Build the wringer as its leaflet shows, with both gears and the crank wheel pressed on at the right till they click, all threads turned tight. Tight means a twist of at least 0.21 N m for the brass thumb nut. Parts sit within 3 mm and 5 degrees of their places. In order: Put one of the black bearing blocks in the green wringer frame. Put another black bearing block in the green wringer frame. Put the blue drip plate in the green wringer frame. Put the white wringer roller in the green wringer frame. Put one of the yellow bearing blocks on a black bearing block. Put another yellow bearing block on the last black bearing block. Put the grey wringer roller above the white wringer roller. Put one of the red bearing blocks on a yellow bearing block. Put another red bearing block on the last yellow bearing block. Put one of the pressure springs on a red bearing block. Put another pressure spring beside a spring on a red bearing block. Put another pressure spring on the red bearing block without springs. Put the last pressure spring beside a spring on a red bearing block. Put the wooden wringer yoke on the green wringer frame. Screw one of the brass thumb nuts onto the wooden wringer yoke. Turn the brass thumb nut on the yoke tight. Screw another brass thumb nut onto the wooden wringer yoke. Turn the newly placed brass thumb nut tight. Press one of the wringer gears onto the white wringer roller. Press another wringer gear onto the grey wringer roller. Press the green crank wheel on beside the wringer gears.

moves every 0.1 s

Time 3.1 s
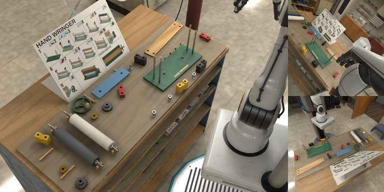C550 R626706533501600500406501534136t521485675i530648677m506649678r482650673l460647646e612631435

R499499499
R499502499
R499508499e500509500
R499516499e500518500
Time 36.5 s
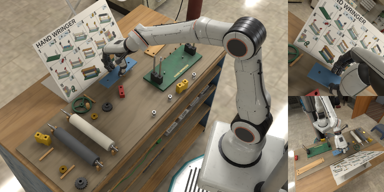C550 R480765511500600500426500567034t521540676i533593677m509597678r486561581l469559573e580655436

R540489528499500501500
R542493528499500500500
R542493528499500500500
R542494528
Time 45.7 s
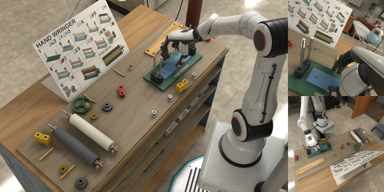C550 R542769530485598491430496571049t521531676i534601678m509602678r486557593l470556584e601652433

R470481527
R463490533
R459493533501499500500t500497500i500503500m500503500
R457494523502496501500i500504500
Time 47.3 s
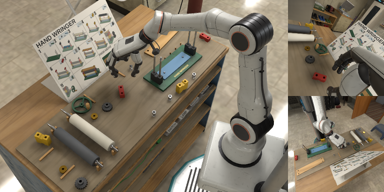C550 R487763500495600493400495501055t521528676i534605678m509605678r486557594l470556585e586655440

R477499456501482500500
R476499456501482500500
R476499457501482500500
R476499456501482501500
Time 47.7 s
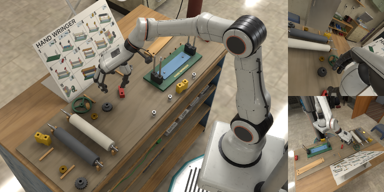C550 R476762481498600495404496474055t521528676i534605678m509605678r486557594l470556585e581656438

R477499456501482501500
R477499456501482500500
R476498456501482500500
R476499456501482500500
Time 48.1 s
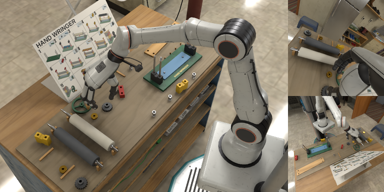C550 R465762462500600498414499448055t521528676i534605678m509605678r486557594l470556585e574658437

R477499457501482501500
R477499457501483501500
R478498458501483500500
R482498465501485500500
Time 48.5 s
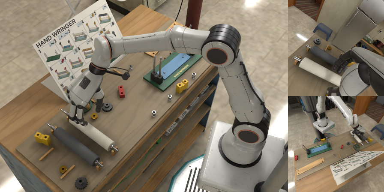C550 R455762444501600501431501428055t521528676i534605678m509605678r486557594l470556585e565661435

R487499474500490501500
R493499486499495501500
hold
hold
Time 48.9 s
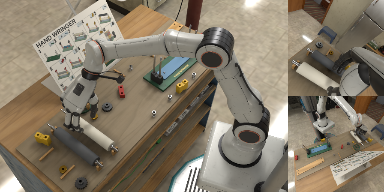C550 R452762439501600501436501423055t521528676i534605678m509605678r486557594l470556585e560663434

hold
hold
hold
R502499501
hold
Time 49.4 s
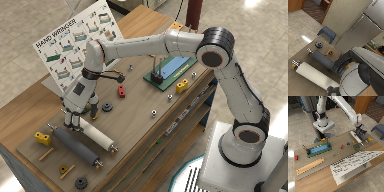C550 R452762439500600500436500423055t521528676i534605678m509605678r486557594l470556585e561663434

hold
hold
R504508499
R506517497
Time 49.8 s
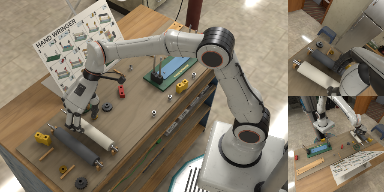C550 R453765439500600501436501423055t521528676i534605678m509605678r486557594l470556585e561663434

R506522496
R505521497
R504517498
R503513499t500503500i500497500m500497500
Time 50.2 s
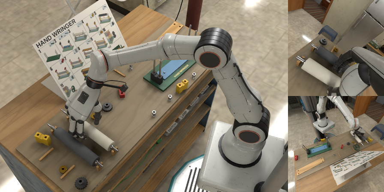C550 R454773438500600500436501423055t521528676i534605678m509605678r486557594l470556585e559664435

R502511500t500505500i500495500m500495500
R502510500i500495500m500495500
Rt500504500i500495500m500495500
Ri500495500m500495500
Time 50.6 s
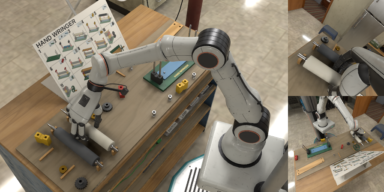C550 R455777438500600500436500423044t521534676i533599678m509599678r486557594l470556585e558665435

Rt500503500i500495500m500495500
Ri500499500m500500499
R501500501t500503501m500501500
Rt501510498i499493498m500493498r499500498l500500498
Rt502522494i499486497m500486496r500500496l500500496
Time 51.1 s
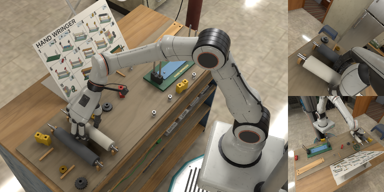C550 R455777438500600500436500423041t521536677i534598678m509599678r486557594l470556585e558665435

R501499500t503532489i498481495m499481493r500500496l501500496
R501495500r500500496l501501496
R501489500t503532490i497481495m499482494r500500496l501501496
R501478501r500500496
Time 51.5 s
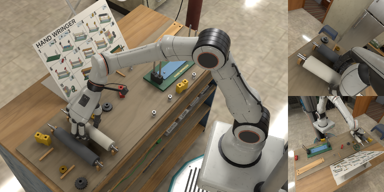C550 R455777438500600500436501423037t521538676i534596678m509596678r486557589l470557580e559665435

R502465502r500501496l500501497
R508459507500503500500t503533490i498482495r500501496l500501497
R517460517500509500500
R526467527500513500500r499501496l500501497
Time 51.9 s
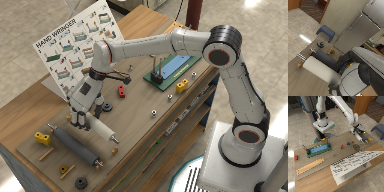C550 R458761441500600501431500427037t521537676i533595678m509596678r486558583l470558575e567660433

R531473533500515500500
R533476534500516499500
R533476534500517499500r500502498l500501498
R533476534500517499500
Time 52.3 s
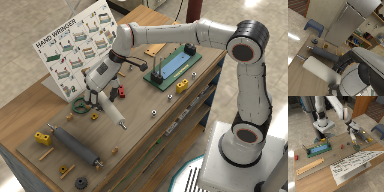C550 R472751456499600500416499446037t521537676i533595678m509595678r486559580l469559573e584654430

R534477535500517499500
R533477534501516499500
R533477534501516498500
R533476534501517498500
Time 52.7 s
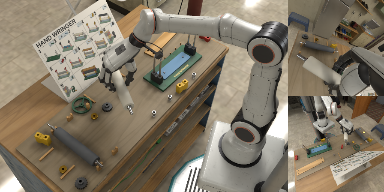C550 R487741471499600500405499470037t521537676i533595678m509595678r486560579l469560572e596651425

R534476535501517499500
R533476534501516499500
R533477534501516499500
R533477534501517499500
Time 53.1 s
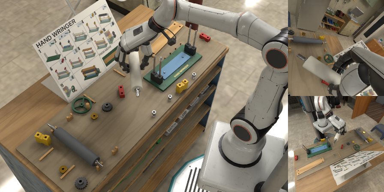C550 R500733484499600500400499492037t521537676i533595678m509595678r486560579l469560572e605650418

R533477535500517498500
R532476535500517498500
R532476535501517499500
R533477534501516499500
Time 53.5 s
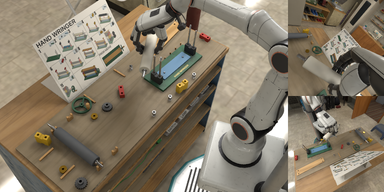C550 R516723500499600500402499521037t521537676i533595678m509595678r486560579l469560572e608651413

R534477536501516498500
R533483536501517498500
R533492536501518499500
R533505535501517499500
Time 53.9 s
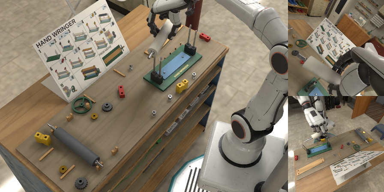C550 R531717516500600500411500546037t521537676i533595678m509595678r486560579l469560572e607651412

R531518533501516499500
R527529530501514499500
R524534526501512499500
R519538520501510499500
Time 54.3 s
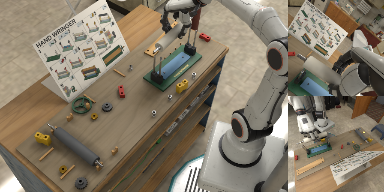C550 R544728529500600500423500564037t521537676i533595678m509595678r486560579l469560572e605651415

R511540512501506499500
R504540505
R501542501
R500541499
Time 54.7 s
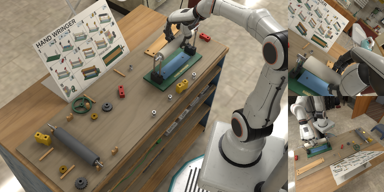C550 R547747532501600500426501568037t521537676i533595678m509595678r486560579l469560572e604650420

R500541499501501500500
R500536500
R500527499501500500500
R500515499
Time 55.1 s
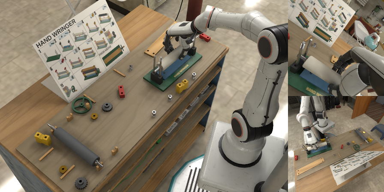C550 R547763532501600500427501568037t521537676i533595678m509595678r486560579l469560572e602651426

R500505499
hold
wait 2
Rt502533489r499501500
R499498499
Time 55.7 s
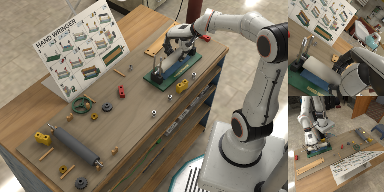C550 R547765532501600501427500568037t521537676i533595678m509595678r486560579l469560572e602651426

hold
hold
R500497499
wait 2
R501500500499500501500
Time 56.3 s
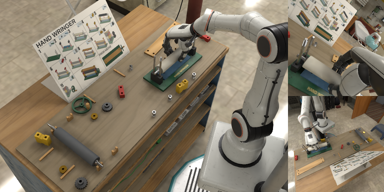C550 R547765532501600501427500568037t521537676i533595678m509595678r485561579l469560572e602651426

R501503500
R501505500499499501500
R500505500
R500504500
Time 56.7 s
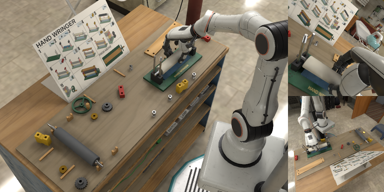C550 R547768532500600499426500568037t521537676i533595678m509595678r485561579l469560572e601651429

R500503499
R500501499
hold
hold
R501499499t502525493i499487497m499487496
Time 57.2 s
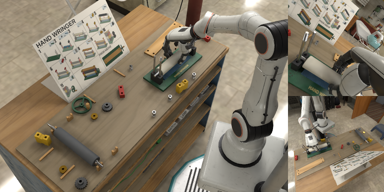C550 R547769532500600499426500568037t521537676i533595678m509595678r485561579l469560572e601651430

Rt500509498i500496499m500496499
R500499499t500499500i500501500m500501500
R500497499t500499500
R500487499t500499500i500502500m500502500
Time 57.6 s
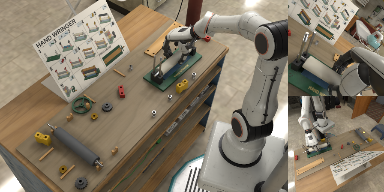C550 R547768532500600499426500568042t521534677i534597678m509597679r485561579l469560572e601651429

R500474499t500498500i500502500m500502500
R500461499t500495500i500505500m500505500r500499502l500499502
R500453500t500494500i500506500m500506500
R500450499t500496500m500504499r500497509l501497507
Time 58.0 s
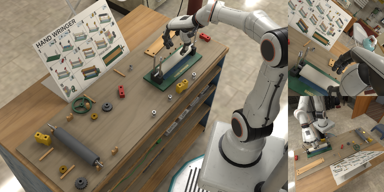C550 R547751532499600500426499568052t521530676i534603678m509603679r486560581l468559574e603650422

R501454498500498500500t500499500i500501499m500501499r500498506l502496506
R501467493500492500500t500495500i500505499m500505499l501498507
R502481489499486499500t500494500i500507500m500507500r500500503l500501504
R502494487499484499500l500501504
